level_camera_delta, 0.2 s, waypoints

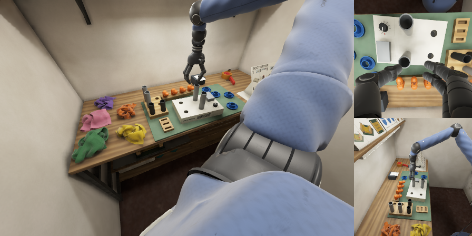R 116 383 776, -1 100 -1, -95 -1 -32, 53, tips 0 -38 176, 15 37 178, -15 37 178. Base. Head -46 44. Camera 629, 0 70 72, 100 0 0

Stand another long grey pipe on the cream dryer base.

R449492494500498500499t500500500i500500500m500500500 B500500500
